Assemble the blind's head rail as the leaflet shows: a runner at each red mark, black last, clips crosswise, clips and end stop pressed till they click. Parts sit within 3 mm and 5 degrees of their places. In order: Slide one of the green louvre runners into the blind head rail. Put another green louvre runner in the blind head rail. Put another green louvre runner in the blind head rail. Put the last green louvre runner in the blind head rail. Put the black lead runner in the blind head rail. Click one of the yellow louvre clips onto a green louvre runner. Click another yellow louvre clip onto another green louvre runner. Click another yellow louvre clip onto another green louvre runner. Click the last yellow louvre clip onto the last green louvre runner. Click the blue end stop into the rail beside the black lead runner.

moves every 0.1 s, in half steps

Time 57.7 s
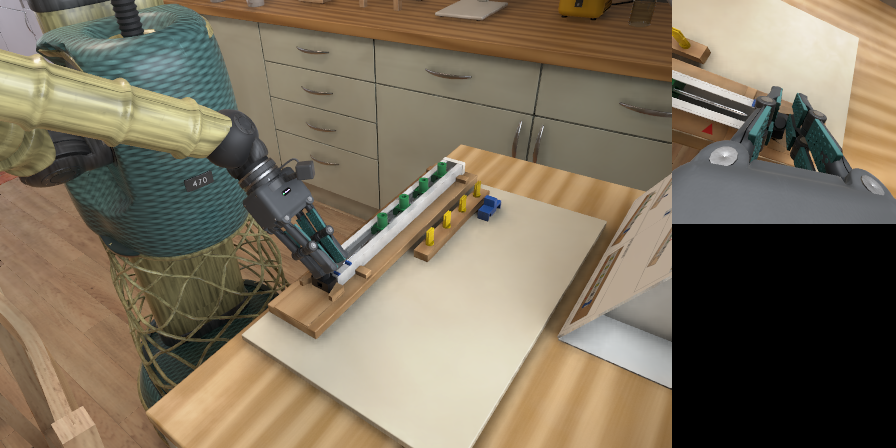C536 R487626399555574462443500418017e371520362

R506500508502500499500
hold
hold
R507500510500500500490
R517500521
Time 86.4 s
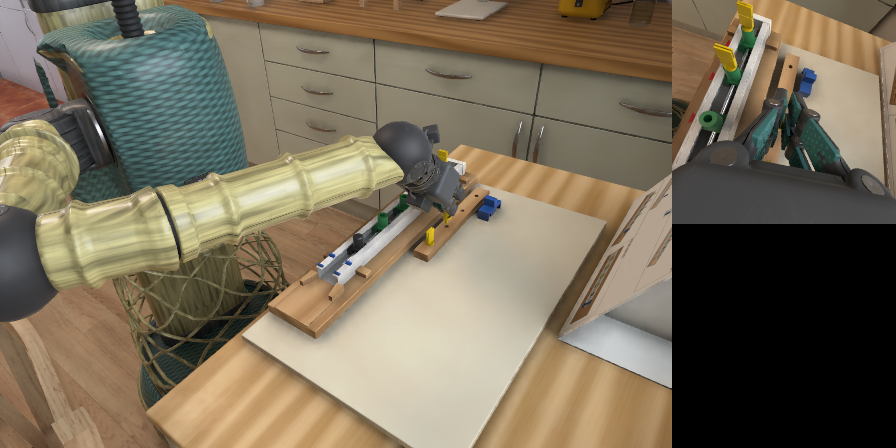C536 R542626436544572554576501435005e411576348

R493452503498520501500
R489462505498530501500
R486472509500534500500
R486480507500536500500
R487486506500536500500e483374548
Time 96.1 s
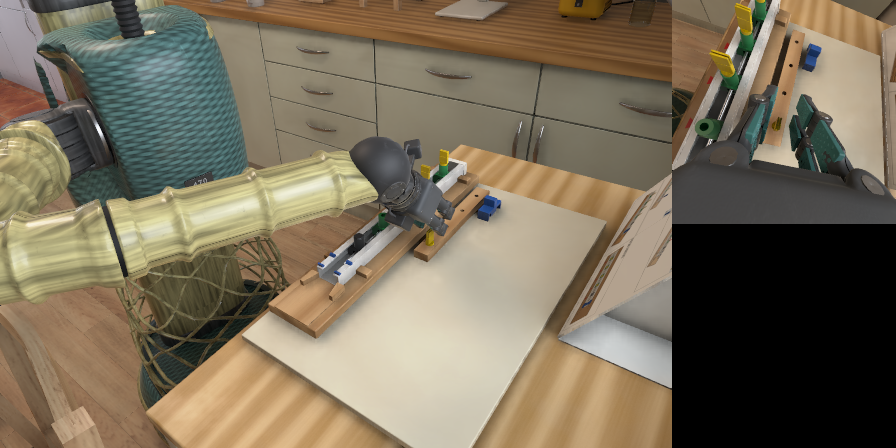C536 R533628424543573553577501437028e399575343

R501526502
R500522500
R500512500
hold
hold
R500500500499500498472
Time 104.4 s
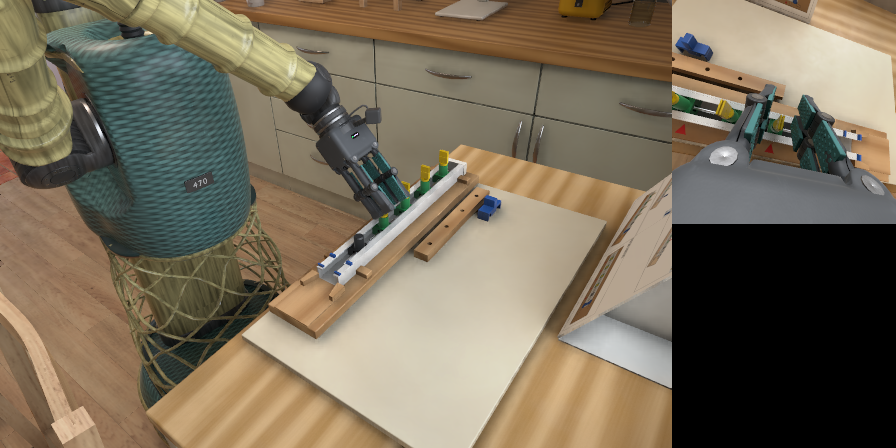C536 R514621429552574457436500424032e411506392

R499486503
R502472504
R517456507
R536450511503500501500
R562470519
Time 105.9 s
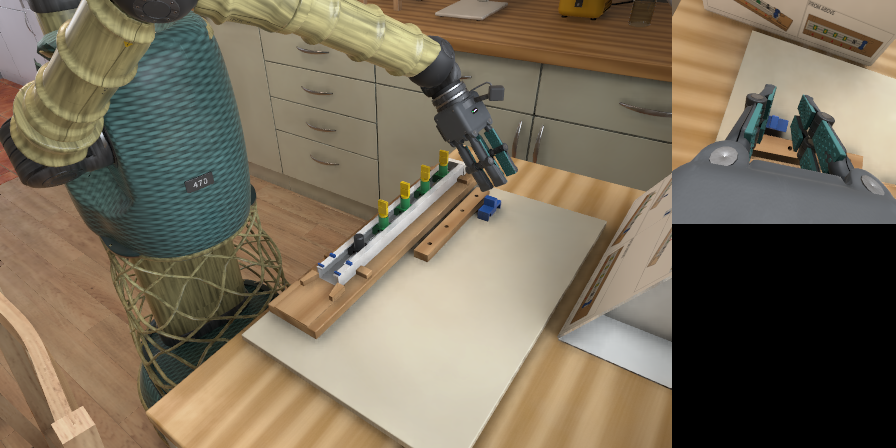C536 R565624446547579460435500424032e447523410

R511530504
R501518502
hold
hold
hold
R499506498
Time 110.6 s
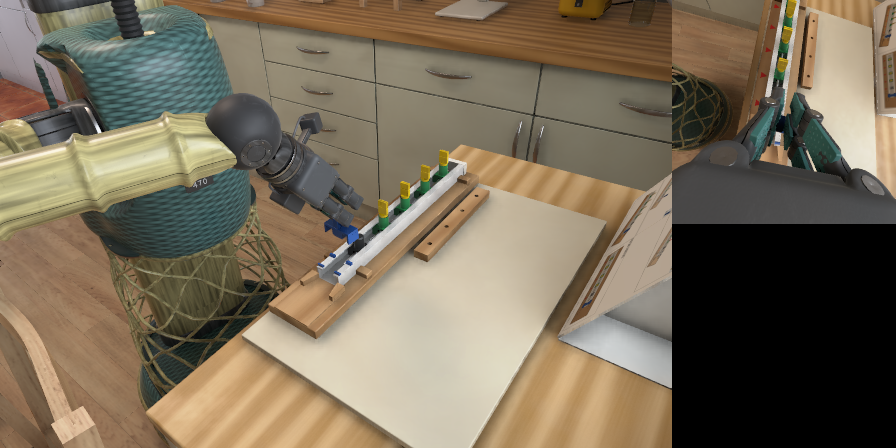C536 R494610408544578545572500431011e357566339

R481552489501486502500
R492544497
R496532500
R498516501
hold
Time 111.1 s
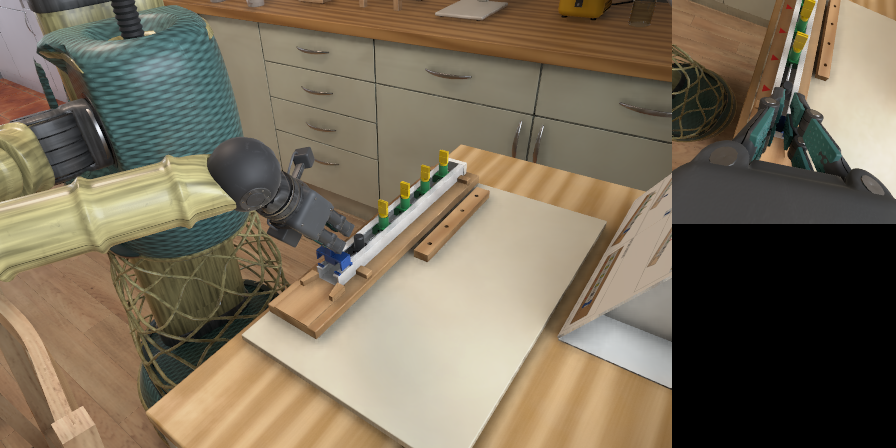C536 R491620406540578548576501435011e355573337

hold
hold
R502504499498500501500
R502508499
R503510501
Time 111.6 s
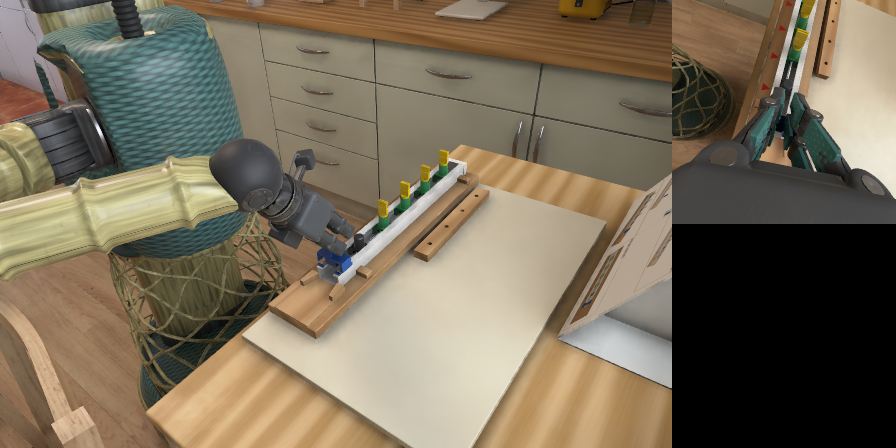C536 R492621406540578548576500435011e356573337

R500510500
R500510500
R500510500
R501510502
R501510502
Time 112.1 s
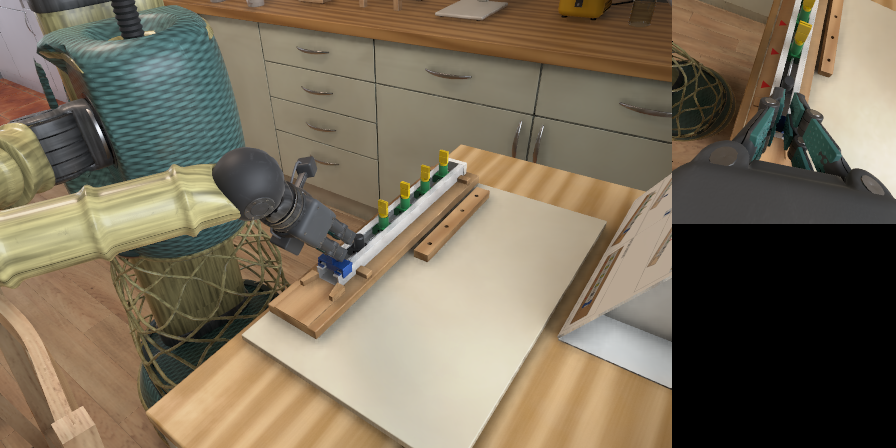C536 R492624406540578548576500435011e356574337

R500510500
R500510500
R501510502
R501514502
R501518502
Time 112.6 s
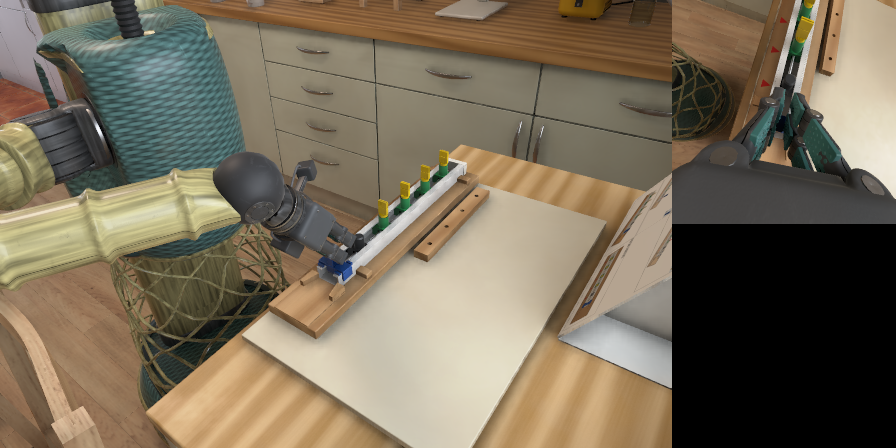C536 R492625406540578547576500435011e356575337

R503522501
R503526501
R502500499
R500498500
hold
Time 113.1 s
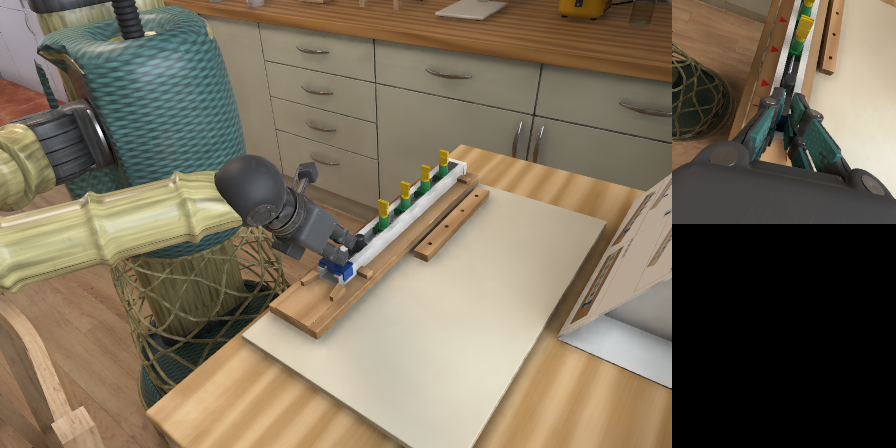C536 R492626406540578548576500435011e356575337

hold
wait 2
R500496500
R500494500
hold
hold
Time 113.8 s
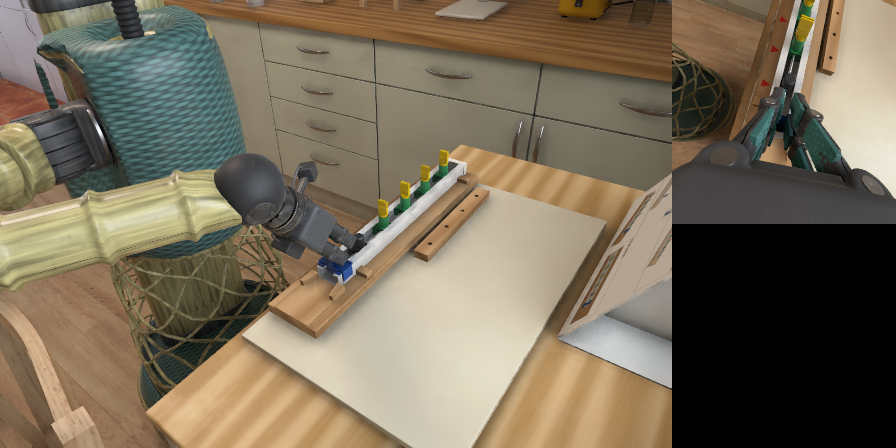C536 R492625406540578547576501435011e356575337

hold
R500500500
hold
hold
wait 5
R500500500500500500524
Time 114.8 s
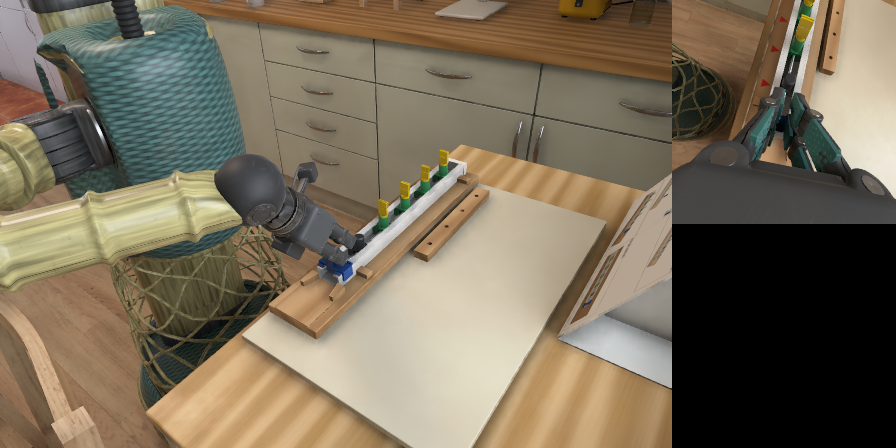C536 R492626406540578548576501435011e356575337

hold
hold
R501500502
R501498502
R501486502
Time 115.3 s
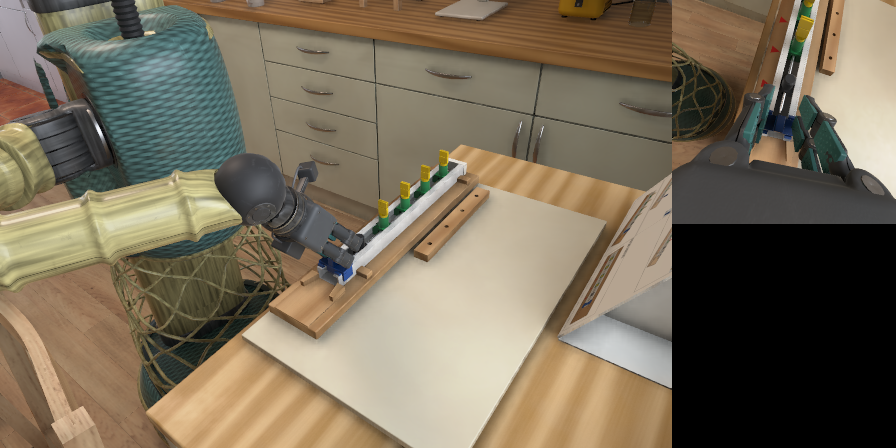C536 R492625406540578548576501435035e356575337

R498470501
R497452499
R496440497
R491430491
R486426485
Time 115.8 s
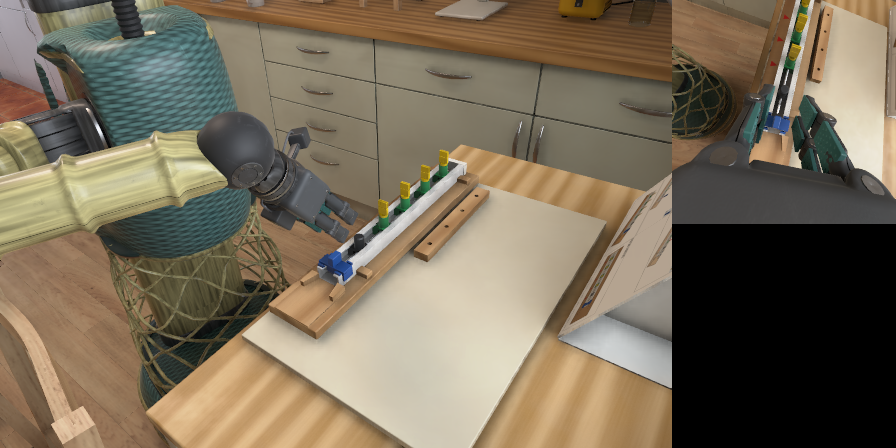C536 R490609405540578547576500435035e354569338

R483430479500498500500
R483442479
R489460485
R492474493
R498488496
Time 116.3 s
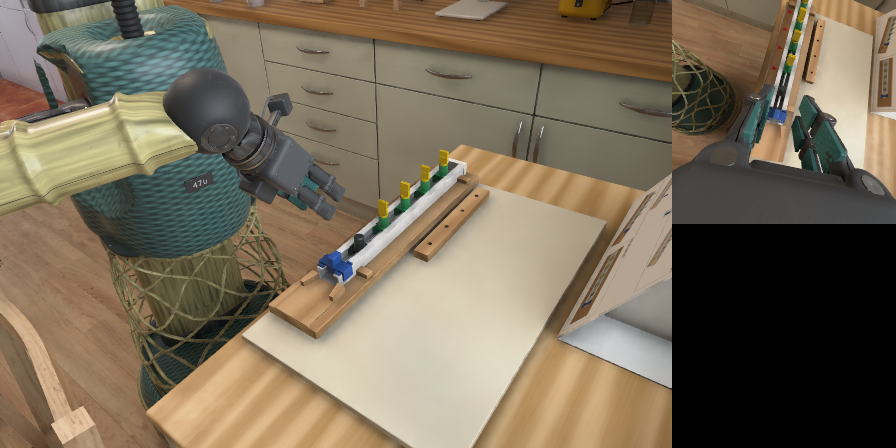C536 R487597400540578548577500436035e349565339

hold
hold
R500500500
hold
hold
hold
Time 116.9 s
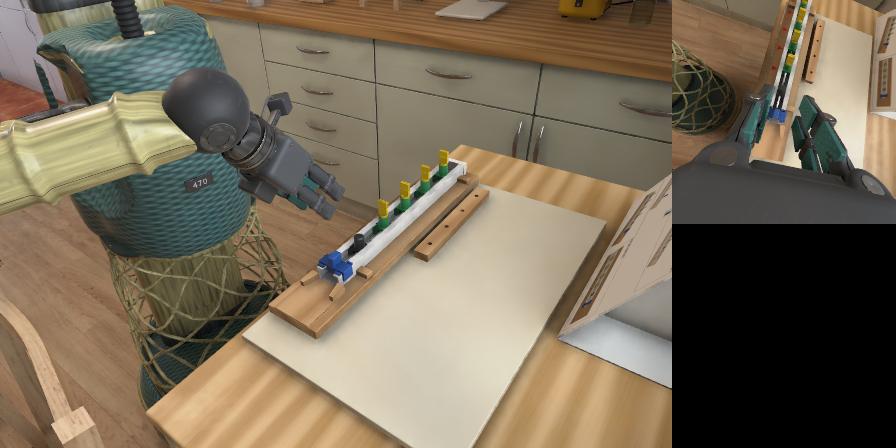C536 R487597400540578548577500436035e349565339

hold
hold
hold
hold
hold
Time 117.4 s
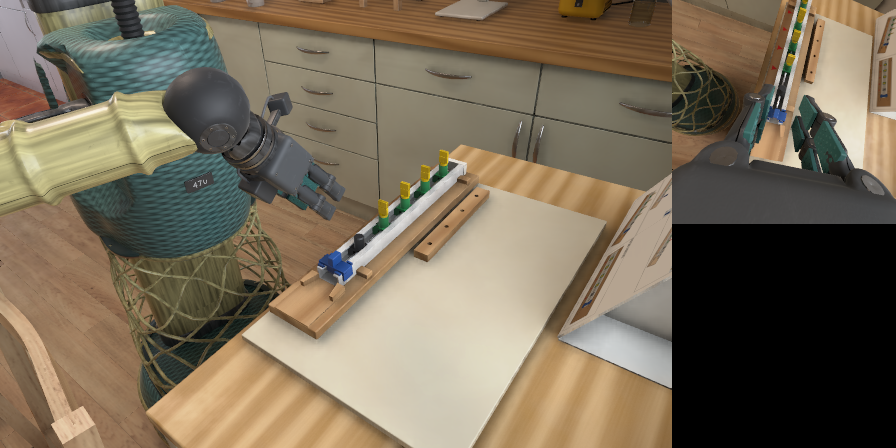C536 R487597400540578548577500436035e349565339

done
